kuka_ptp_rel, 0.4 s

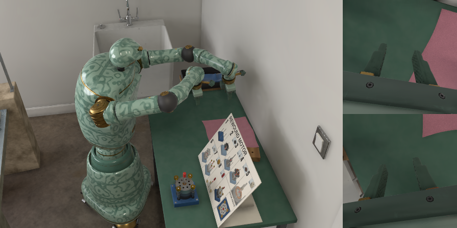R joints 121 -2 -99 80 -92 80 -147, 491 135 136, 1 28 -96, 40 -88 -25, 45. L joints 111 20 -88 61 129 -133 111, 654 215 135, 2 28 -96, 40 -88 -25, 45. Torso joints 199. Base. Camera 734 -1436 1335, -19 75 -63, 98 22 -2

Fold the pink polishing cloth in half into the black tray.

R: PTP_REL {A1 -0.01, A2 0.18, A3 0.01, A4 0.17, A5 0.00, A6 -0.05, A7 0.01}
L: PTP_REL {A1 0.03, A2 -0.16, A3 -0.04, A4 -0.14, A5 0.03, A6 -0.04, A7 0.05}
SET_base({forward 33.2, left -50.9, turn_left 0.68})
